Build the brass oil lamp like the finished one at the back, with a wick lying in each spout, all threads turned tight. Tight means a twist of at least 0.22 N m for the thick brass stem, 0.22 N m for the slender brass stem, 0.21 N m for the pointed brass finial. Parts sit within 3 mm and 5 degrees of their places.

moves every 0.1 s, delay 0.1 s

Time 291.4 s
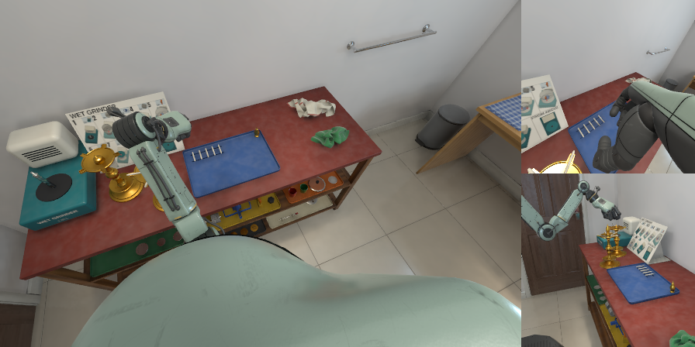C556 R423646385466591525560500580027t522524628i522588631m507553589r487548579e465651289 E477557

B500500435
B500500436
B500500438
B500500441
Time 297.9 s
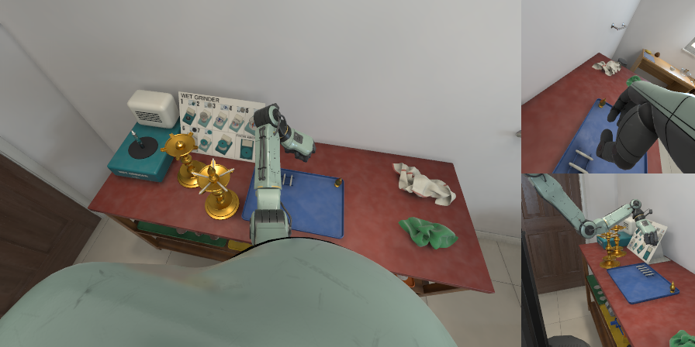C556 R538683394503599515598500481007t522537629i524575630m508552590r487548580e506647303 E528557

R499508501t500502500i500499500m501500500r500500499
R500502500499500501500t500502500i500498500m500500499
R500500500t500499502i499503502m500500502r500500502
R500500500500500500500
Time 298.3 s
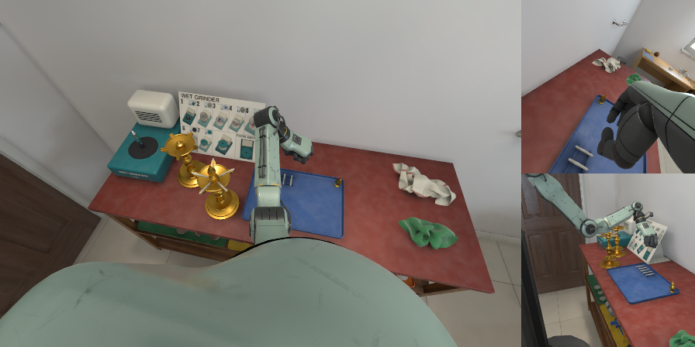C556 R538686394502599512598500481003t522540628i524572630m508552589r487548579e506646305 E528557

hold
R500503500t500499500i500501500e500504499
R500509500e500510499
R500515499e500516499
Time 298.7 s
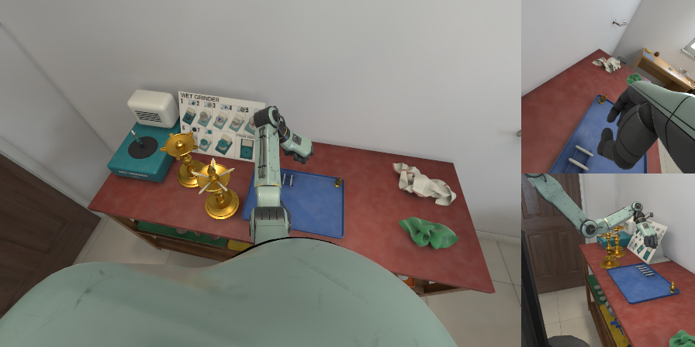C556 R538686394502599512598500481005t522539629i524573631m508552590r487548580e506646305 E528557

R500520500e500519499
R500525500e500521499
R500525500e500521499
R500521500e500520499
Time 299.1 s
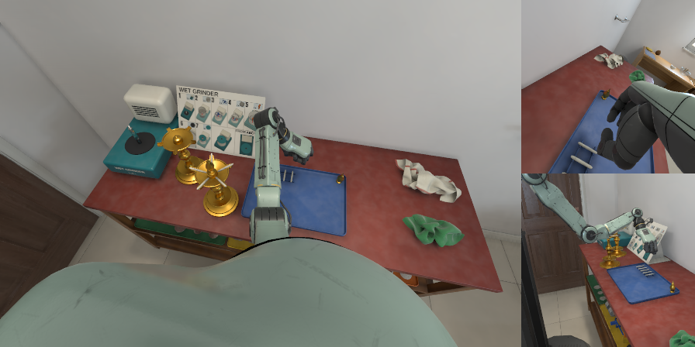C556 R537688394502599512598500481005t522539629i524574630m508552590r487548580e506645304 E528557

R500519500e500520500
R500519500e500520500
R500520500e500520500
R500520500e500520500
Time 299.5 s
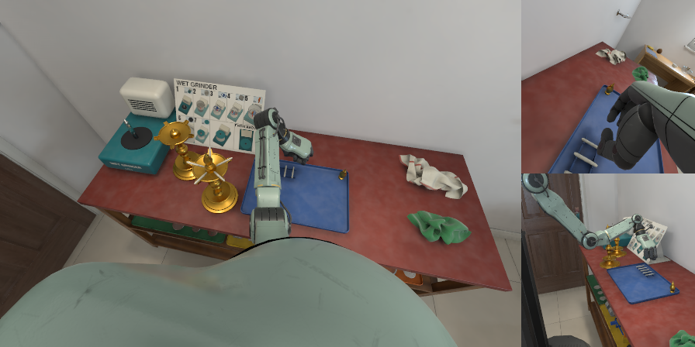C556 R537688394502599512598500481005t522539629i524574630m508552590r487548580e506645304 E528557

R500520500e500520500
R500518500e500520500
R500518500e500520500
R500520500e500520500
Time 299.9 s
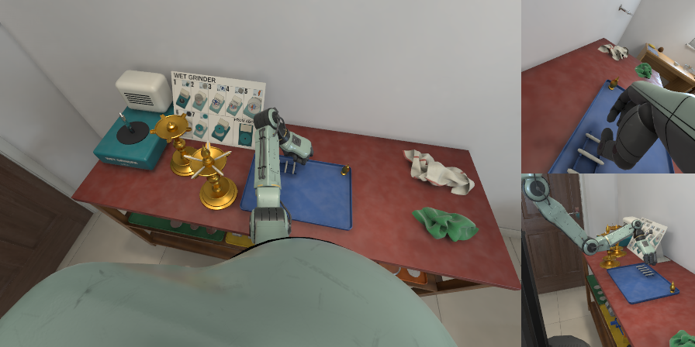C556 R537688394502599512598500481005t522539629i524574630m508552590r487548580e506645304 E528557

R500520500e500520500
R500518500e500520500
R501514500e500520501
R501508500e500514501
